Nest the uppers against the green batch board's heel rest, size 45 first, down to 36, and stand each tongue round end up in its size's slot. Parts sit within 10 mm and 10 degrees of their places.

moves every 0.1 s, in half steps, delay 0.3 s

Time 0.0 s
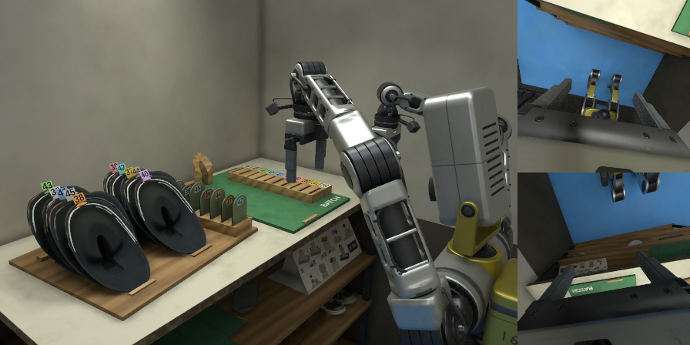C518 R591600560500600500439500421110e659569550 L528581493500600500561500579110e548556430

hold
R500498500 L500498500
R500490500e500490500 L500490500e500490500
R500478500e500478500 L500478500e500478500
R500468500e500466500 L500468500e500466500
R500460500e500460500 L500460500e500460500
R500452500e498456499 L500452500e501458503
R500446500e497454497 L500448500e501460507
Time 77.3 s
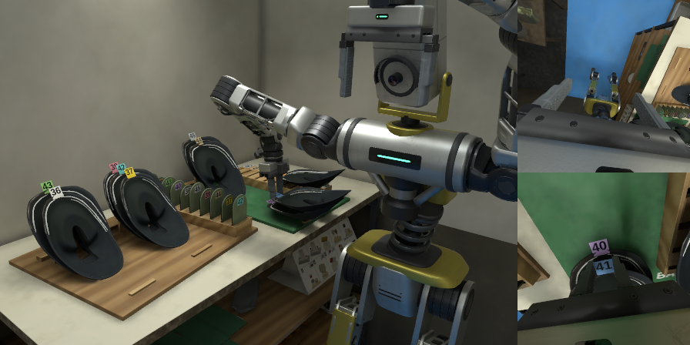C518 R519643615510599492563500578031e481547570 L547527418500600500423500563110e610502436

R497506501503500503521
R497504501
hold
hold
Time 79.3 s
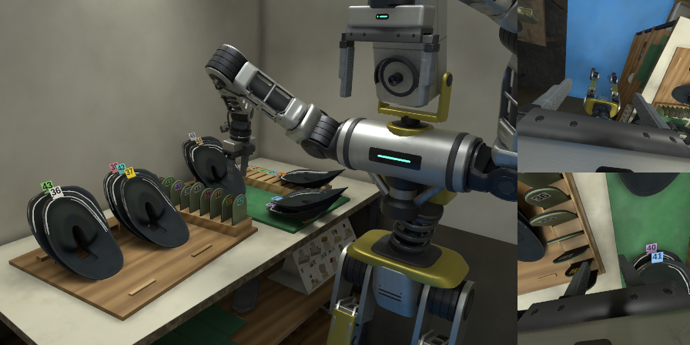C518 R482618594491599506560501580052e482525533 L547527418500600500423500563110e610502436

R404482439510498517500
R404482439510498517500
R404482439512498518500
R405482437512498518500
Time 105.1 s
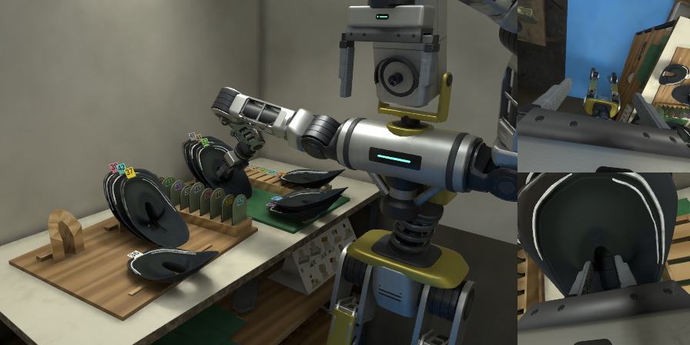C518 R469635655446571544563500578040e481556574 L547527418500600500423500563110e610502436

R504494495
R513480486
R520466474
R515456456501498503500
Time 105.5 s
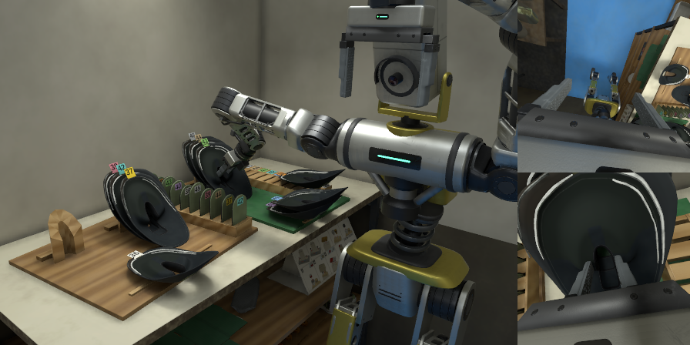C518 R469635655446571544563500578040e481556573 L547527418500600500423500563110e610502436

R499450436504498506500
R473458423507498509500
R451470418509498510500e497438437
R439476415509496510500e501444437
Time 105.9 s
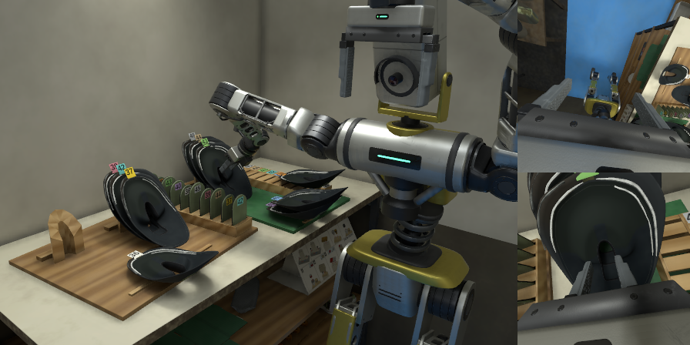C518 R472629651445571544563500578040e479550569 L547527418500600500423500563110e610502436

R436476416508496512512e500452435
R438476416508496512500e499462432
R437476414508496512500e502470429
R437478414508496512500e502476425
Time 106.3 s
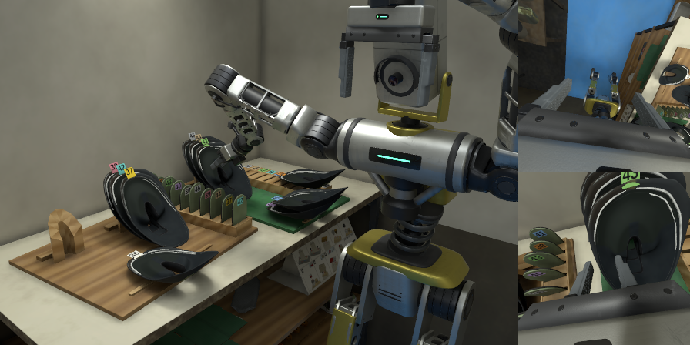C518 R464620632439563547561500579040e478538556 L547527418500600500423500563110e610502436

R439478419508496512500
R453482438507498509500e490512417
R468486458504498506500e477554398
R475488467502498505500e472598379
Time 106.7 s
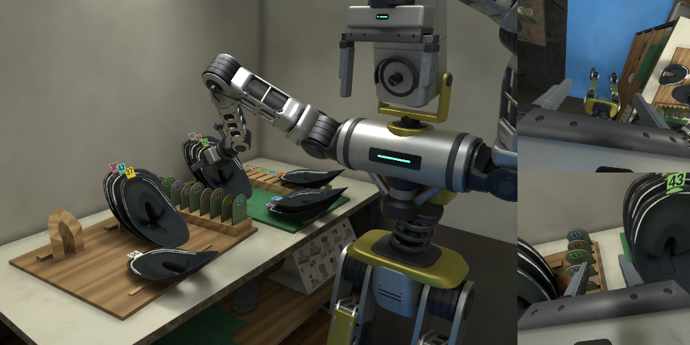C518 R450615614432554549559501581052e479531540 L547527418500600500423500563110e610502436

R477492468503498503500e481628374
R477492468503498503500e497644385
R473490462504498506500e519660397
R469488456504500506500e540656408
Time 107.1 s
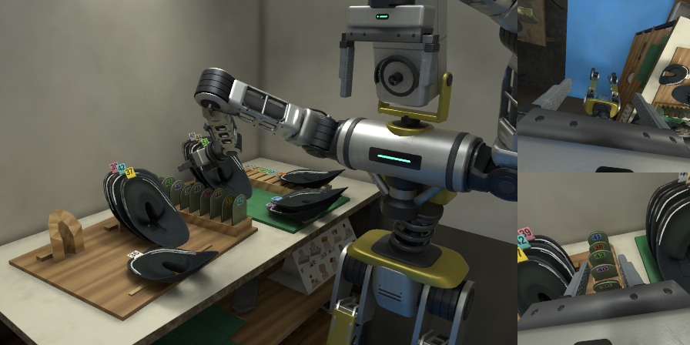C518 R442612603429549550558501581052e475541518 L547527418500600500423500563110e610502436

R464490452504500506500e549622428
R460486446505498509500e551580444
R451480433508496512500e553542443
R441478420510496513500e555520443
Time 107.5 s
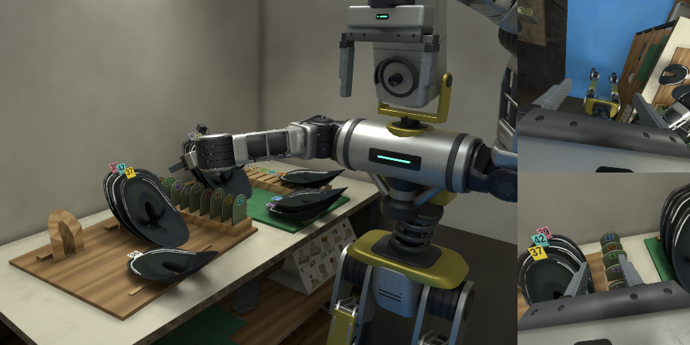C518 R436610594426545551557500582052e478573495 L547527418500600500423500563110e610503436

R437478420508498512500e555524450
R440480432507498509500e543536471
R444490458506498507500e523538493
R452498479504498506500e506530507
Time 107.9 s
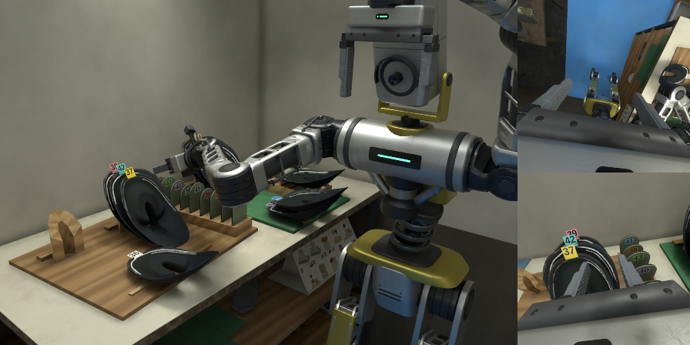C518 R426606580422537551555500583052e490585483 L547527418500600500423500563110e610502436

R467502496e497524512
R480502500e497518512
Re499510506
R499500502
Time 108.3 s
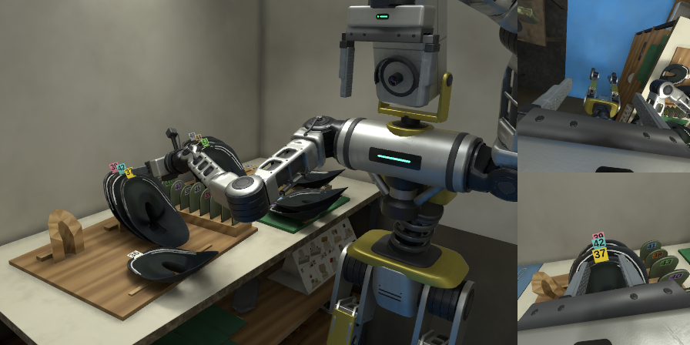C518 R414603570420530552554500584052e496591480 L547527418500600500423500563110e610502436

hold
hold
R500500500
hold
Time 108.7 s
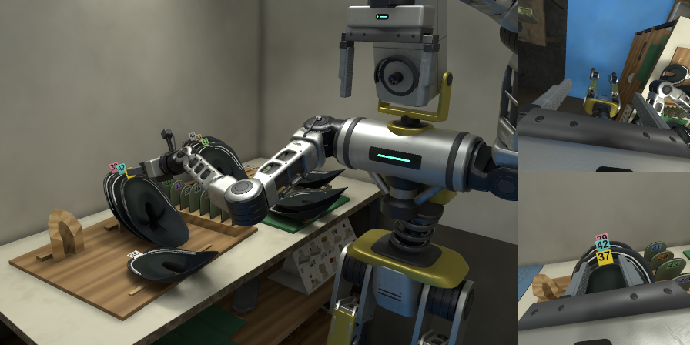C518 R411604570420529552554500584052e495594481 L547527418500600500423500563110e610502436

hold
R483506510502500501500
R468512519e483526530
R464514523e479524532
R469510521
R478506515
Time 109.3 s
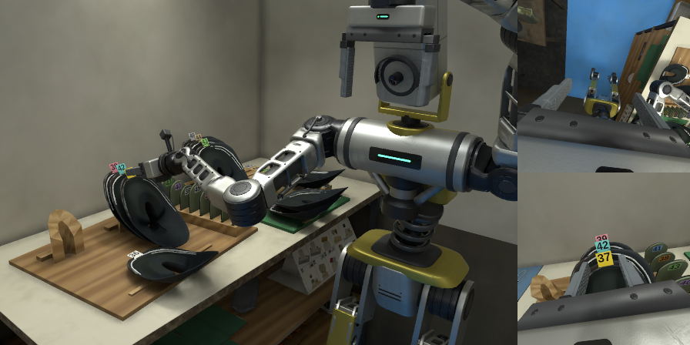C518 R409605571419529552554500584052e494594483 L547527418500600500423500563110e610502436

R485506509
hold
R497502501
hold
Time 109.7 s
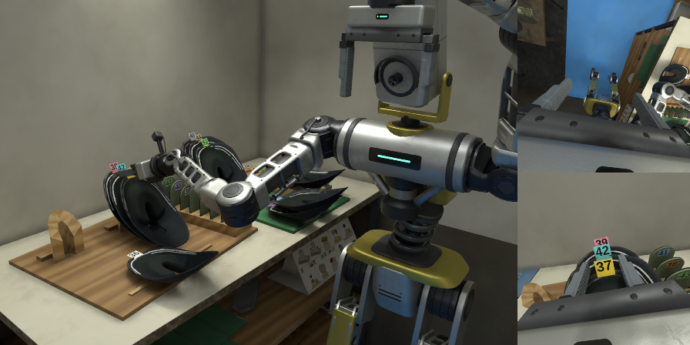C518 R403607575420529552554500584052e490598489 L547527418500600500423500563110e610502436

R500500500500500500460
R500500500500500500460
R500500500500500500460
hold
R505490498
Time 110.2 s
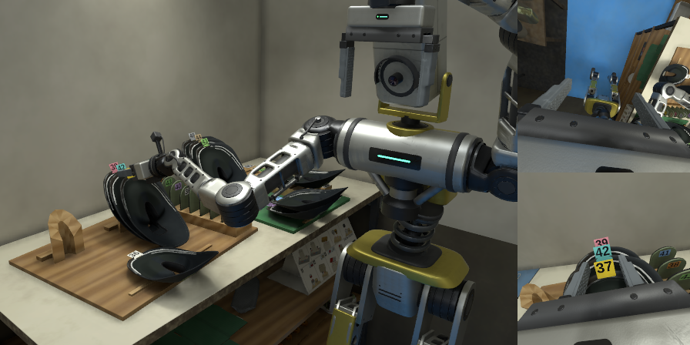C518 R402607576419529552554500584041e490598489 L547527418500600500423500563110e610502436

R515470491
R523456477495500496500
R530456461491500490500
R532478446488500482500e514408452
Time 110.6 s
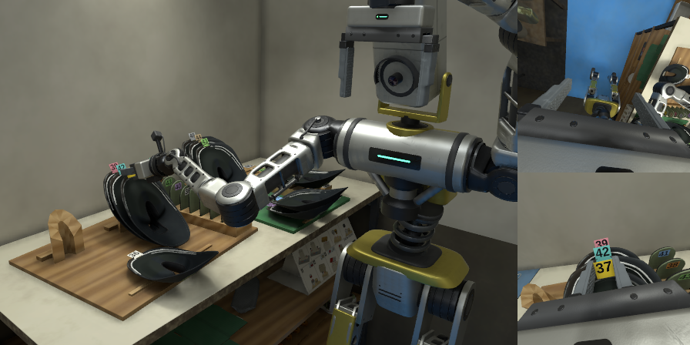C518 R403606575420529552554500584031e490598489 L547527418500600500423500563110e610502436

R525510437485500474500e519406456
R522532435480500470500
R520540434480500470500
R521542433480500470500
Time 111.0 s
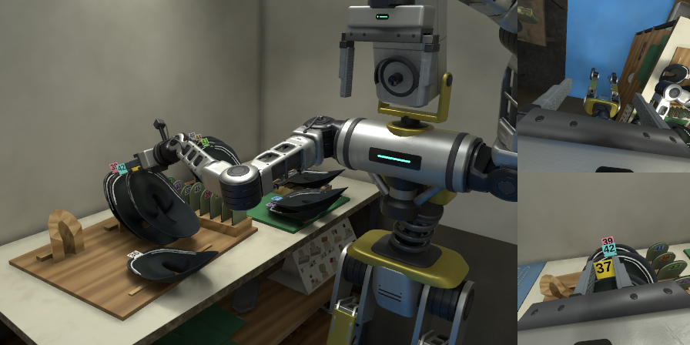C518 R410599566423540549554500584031e492585481 L547527418500600500423500563110e610502436

R522544433480500470500
R522544433480500470500
R522542433480500470500
R522542433481500468500e508472497
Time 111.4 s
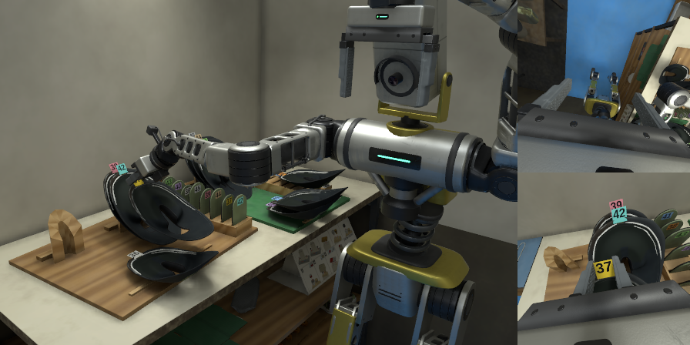C518 R414608552434562542554500584031e497569475 L547527418500600500423500563110e610502436

R524542434481500468500
R525542432479500469500
R523540432479500469500
R521546437480500472500
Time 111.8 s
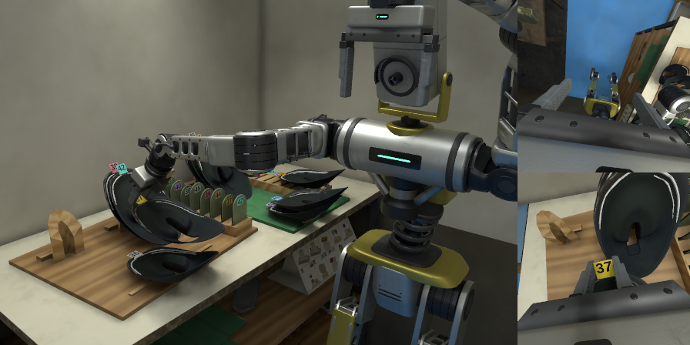C518 R419617537451581532554499584031e500562473 L547527418500600500423500563110e610502436

R518558444483500473500
R508564462487500479500
R496558483492500488500
R490544498
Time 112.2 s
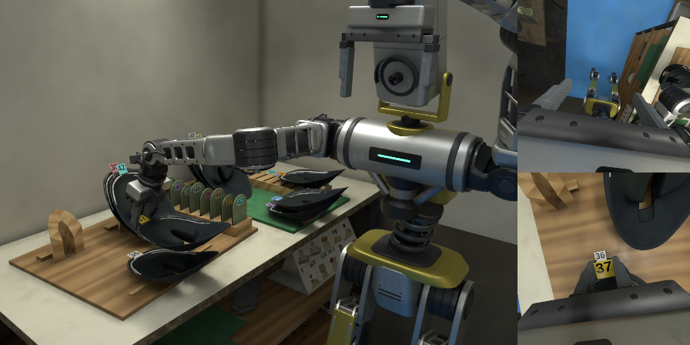C518 R424627523470593519554500584031e499560473 L547527418500600500423500563110e610502436

R492528503
R494514504
hold
hold
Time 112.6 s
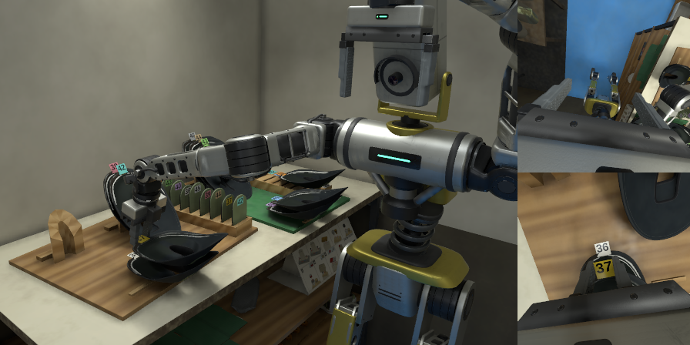C518 R423638520478596515554500584031e495565476 L547527418500600500423500563110e610502436

hold
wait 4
R495512502
R491524507501500503500
R490526509
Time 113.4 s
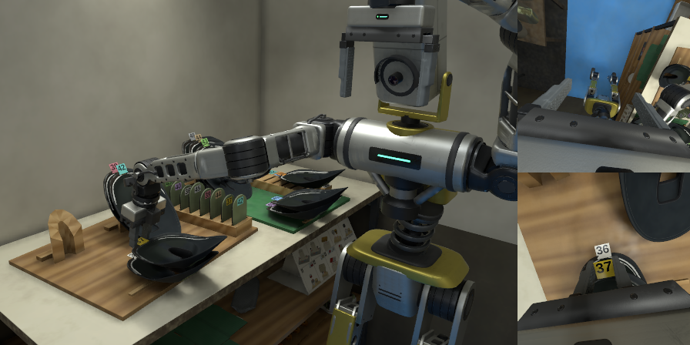C518 R423639520477596515554500584031e495566476 L547527418500600500423500563110e610502436

R494516504501500503500
R497506501
R500502500500498500521
hold
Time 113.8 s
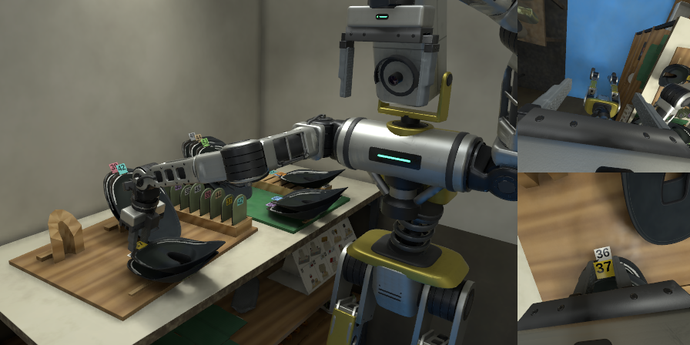C518 R421643521476596515554500584031e493569477 L547527418500600500423500563110e610502436

R500500500500500500500
hold
hold
hold
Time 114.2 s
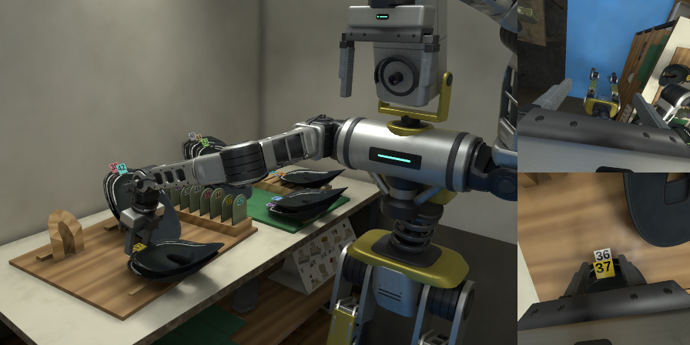C518 R421644522476596515553500585052e493569477 L547527418500600500423500563110e610502436

R503478497
R508454497502500501500
R507432505503500503500
R503422519504500506500
R492424544508500512500
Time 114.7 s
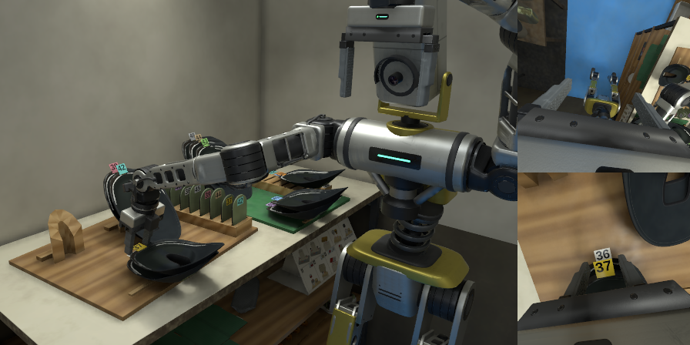C518 R421642521476596516554500584052e494569477 L547527418500600500423500563110e610502436

R482432571514500519500e493468510
R474440585516502524500e487478514
R472442588516502524500
R472444590516500524500
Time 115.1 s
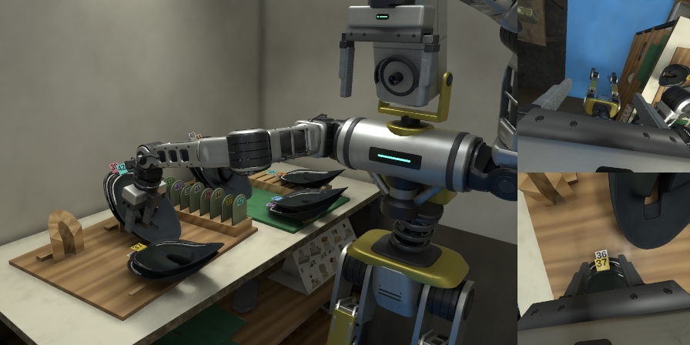C518 R421627526470594519554500584052e496561475 L547527418500600500423500563110e610502436

R473444591517500525500
R474444589517500525500
R472442588516500524500
R471448586514500523500
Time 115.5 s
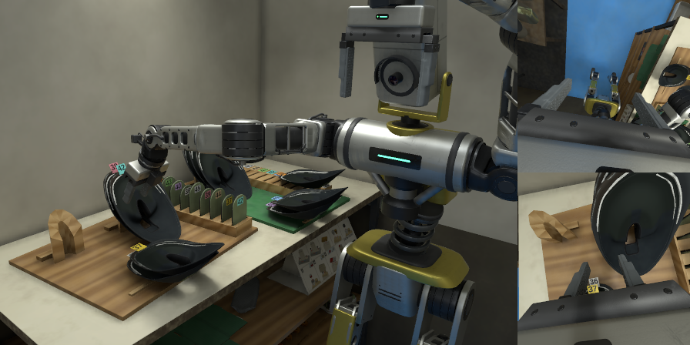C518 R416614544455584529554500584052e492557479 L547527418500600500423500563110e610502436

R469456580514500523500
R469474565512500518500
R473492547507500509500
R479504528504500506500
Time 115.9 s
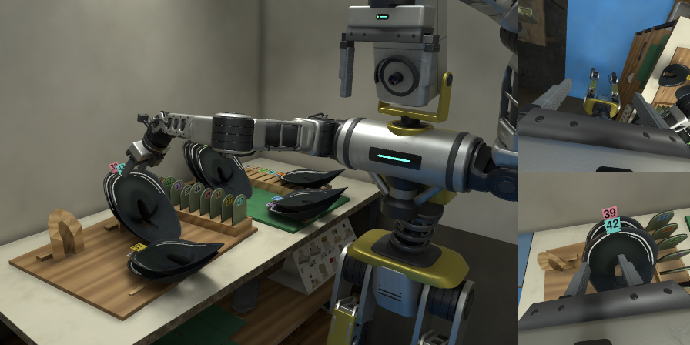C518 R410602564441571538554500584052e486555486 L547527418500600500423500563110e610502436

R487506516
R493504506
hold
hold
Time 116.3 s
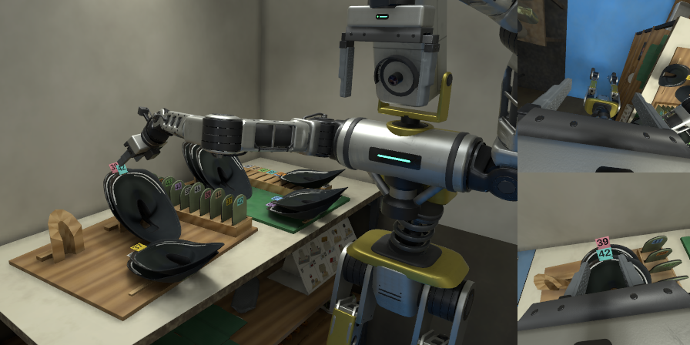C518 R404599575435563542554500584052e481558492 L547527418500600500423500563110e610502436

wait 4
R486512507
R473526517
R471530522e480514531
R474526519e484510528
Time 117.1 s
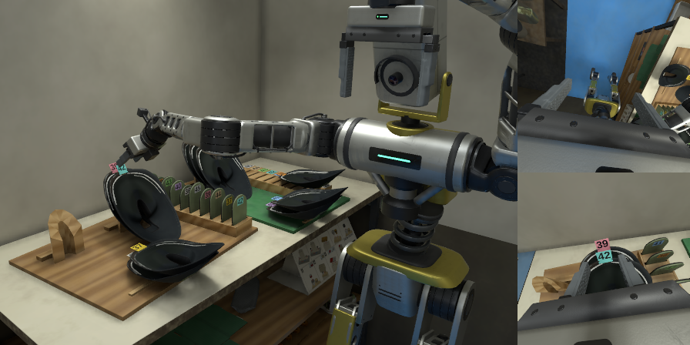C518 R403599575434562542554500584052e480559493 L547527418500600500423500563110e610502436

R482518512500500500500
R488512508
R494506504
R497502501
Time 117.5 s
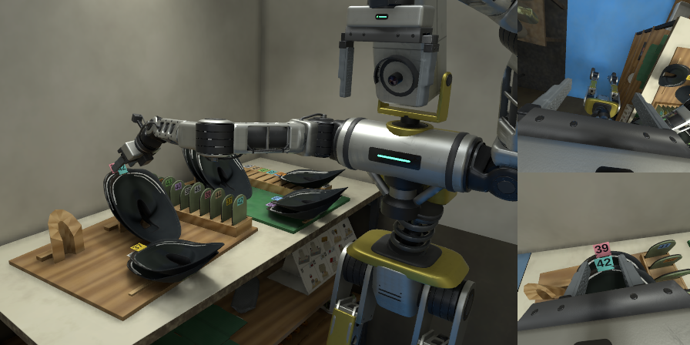C518 R398604579434563542554500584052e477562499 L547527418500600500423500563110e610502436

hold
R500500500500500500460
R500500500500500500460
R500500500500500500460
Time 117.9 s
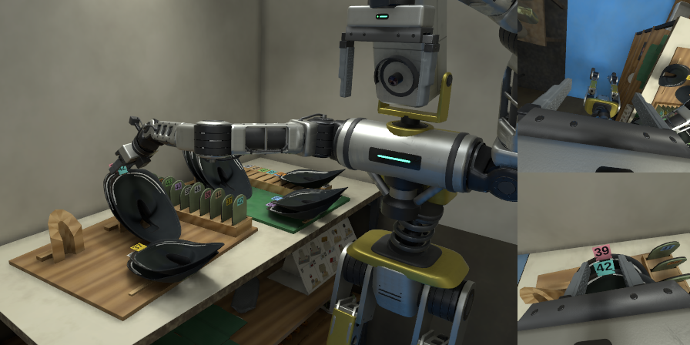C518 R396607580434563542554500584052e476563501 L547527418500600500423500563110e610502436

hold
R504488495
R513466490
R521440487
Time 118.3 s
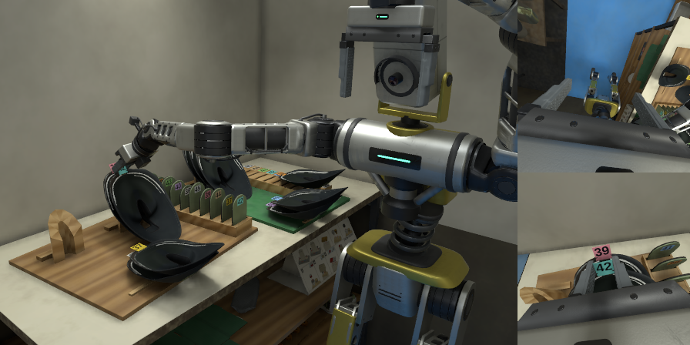C518 R396607580434563542554500584031e476563501 L547527418500600500423500563110e610502436

R526418490
R527406499
R524400515
R530408537500502500500e506442520
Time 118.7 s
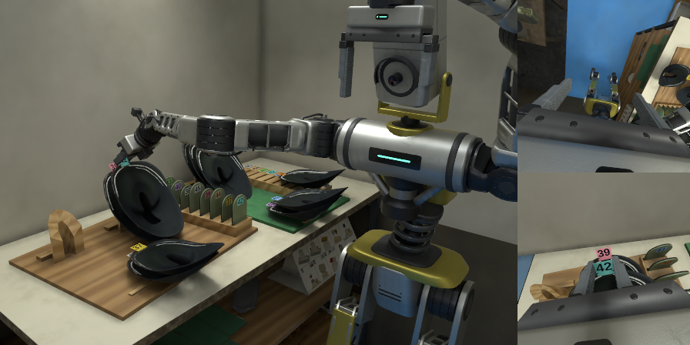C518 R399597578434563542554500584031e478559498 L547527418500600500423500563110e610502436

R542424560499504497500
R552448575
R560472587500502500500
R563488591500504500500
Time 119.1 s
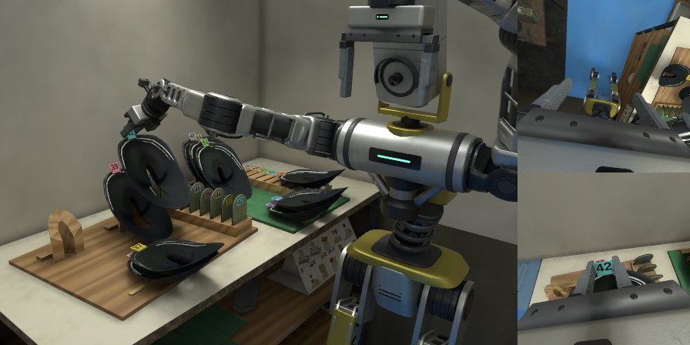C518 R405577583435563543555500584031e480547498 L547527418500600500423500563110e610502436

R563496591
R563502591498504499500
R565504591498504499500
R565502591501504498500
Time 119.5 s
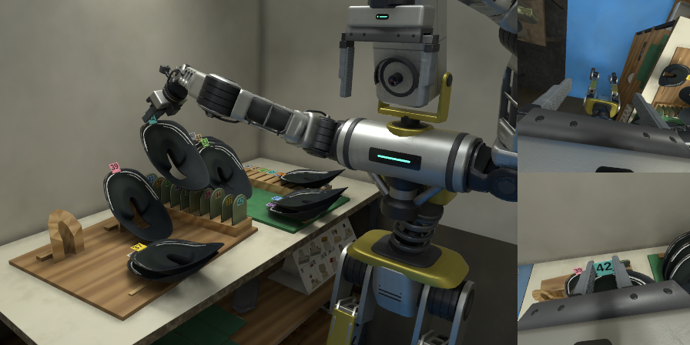C518 R418572602436564544557500582031e479539509 L547527418500600500423500563110e610502436

R565502591501504498500
R564506589498504499500
R564514589498504499500
R560528587501504498500
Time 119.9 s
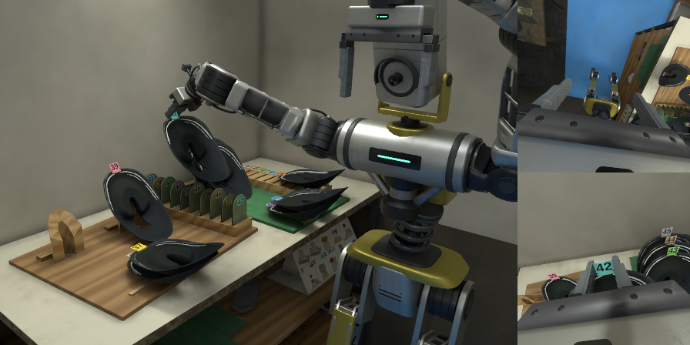C518 R432572622438564545559500581031e477535523 L547527418500600500423500563110e610502436

R558544582e504510580
R554556576500504500500
R551566573
R547572568500504500500
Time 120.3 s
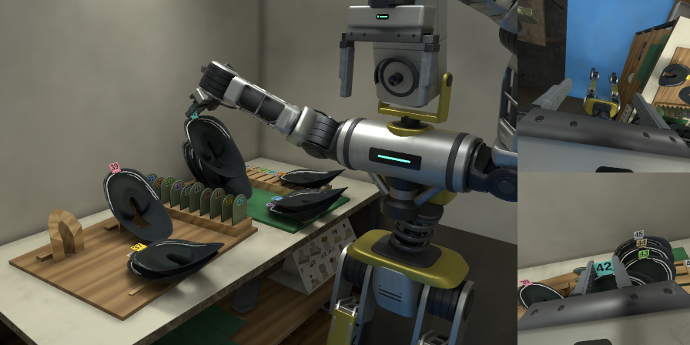C518 R445577641440565546561500580031e476535541 L547527418500600500423500563110e610502436

R541574566
R528570556501502498500
R511560540
R499546523500502500500
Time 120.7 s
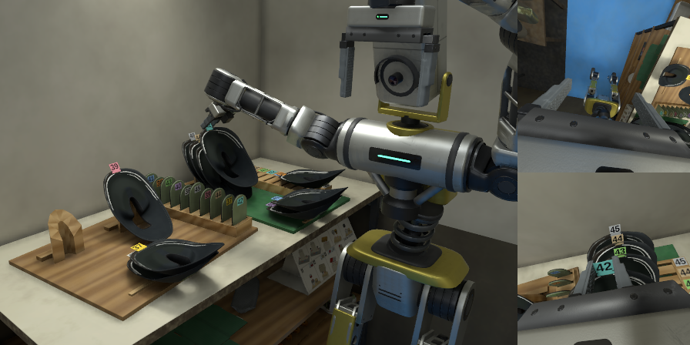C518 R456591656441566547562500578031e478541558 L547527418500600500423500563110e610502436

R496530514
R498516506
hold
hold
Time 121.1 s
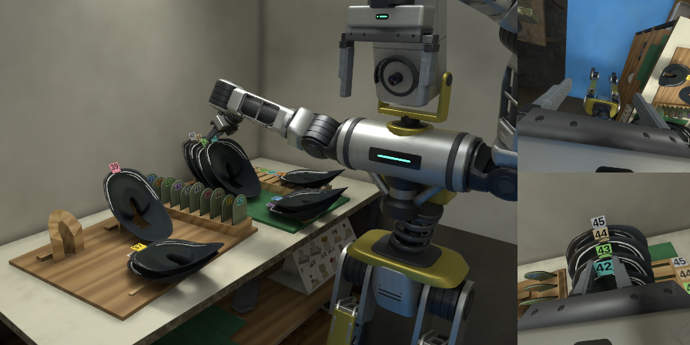C518 R458603664442566548563500578031e479549568 L547527418500600500423500563110e610502436

R500500500
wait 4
R497512503498500499500
R493524506496500498500
R493526506
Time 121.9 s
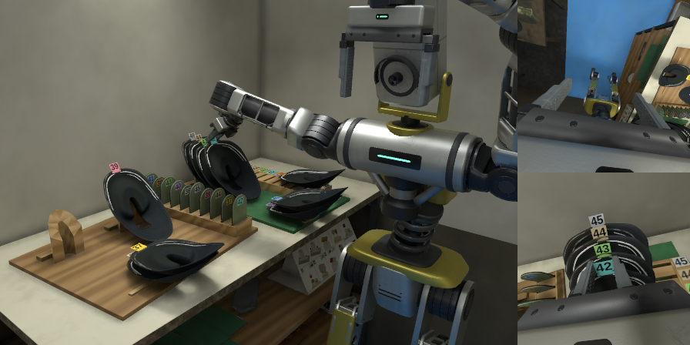C518 R458605665442566548563500578031e480550569 L547527418500600500423500563110e610502436

R495518507
R498512504499500497500
R497508501
hold
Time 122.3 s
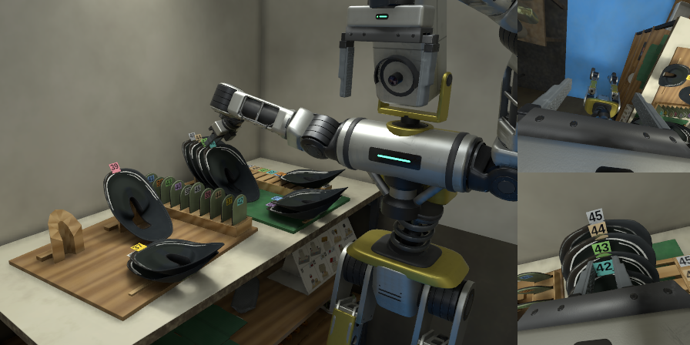C518 R456609666442567547563501578031e480552571 L547527418500600500423500563110e610502436

R500502500500500500521
hold
hold
hold
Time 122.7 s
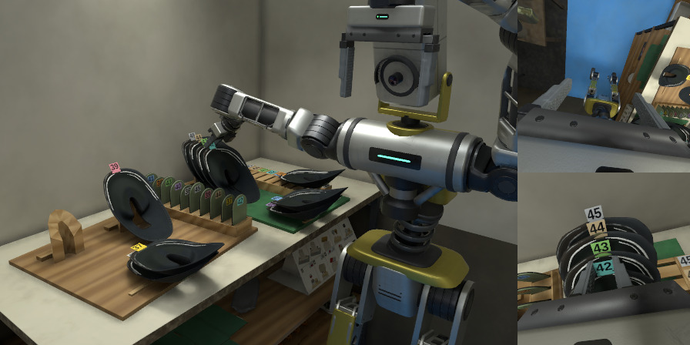C518 R456610666443568546563500578031e480553572 L547527418500600500423500563110e610502436

R503496499
R513482490
R521466481
R524454480
R521454483
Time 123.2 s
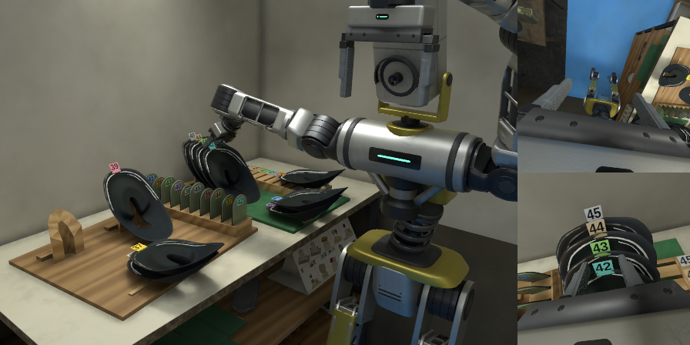C518 R456610666443568546563500578052e480553572 L547527418500600500423500563110e610502436

R514466489
R509478493
R503490497
hold
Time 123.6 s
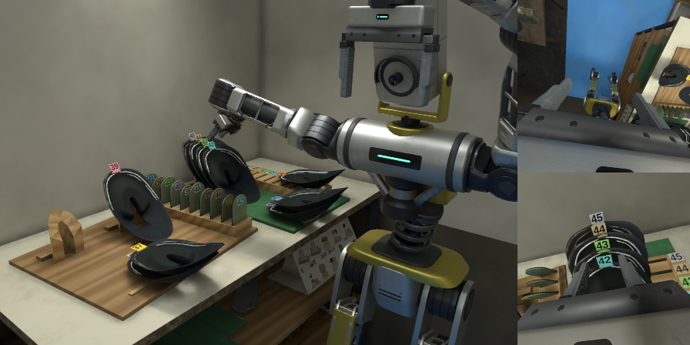C518 R461601662443568547563500578052e479549567 L547527418500600500423500563110e610502436

hold
hold
hold
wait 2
R510518491500500500488
